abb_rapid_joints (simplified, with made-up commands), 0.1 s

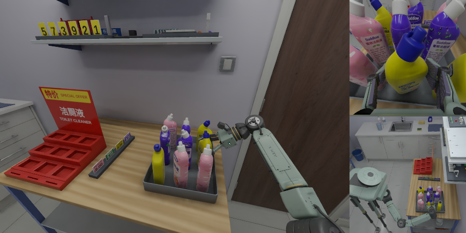R joints 46 77 -65 80 -55 93 -66, 757 90 130, -22 79 -57, 96 27 0, 82. Torso joints 618. Base. Camera 241 34 557, 83 33 -46, 37 -93 0
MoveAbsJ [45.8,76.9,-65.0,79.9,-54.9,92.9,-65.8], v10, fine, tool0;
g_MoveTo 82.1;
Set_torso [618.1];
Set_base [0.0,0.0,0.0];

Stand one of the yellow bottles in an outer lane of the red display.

g_MoveTo 63.9;
Set_base [-0.3,-0.1,0.0];
